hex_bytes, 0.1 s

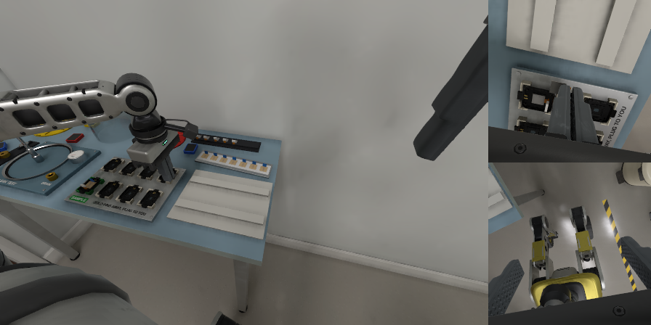R 184 74 81, 0 100 0, 91 0 -42, 110. L -192 345 334, 0 100 1, -24 1 -97, 2. Base. Head 25 42. Camera 408, 0 67 74, 100 0 0

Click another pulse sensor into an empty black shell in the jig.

8008008008008008000007828CE82A800800800FFF800800800800800
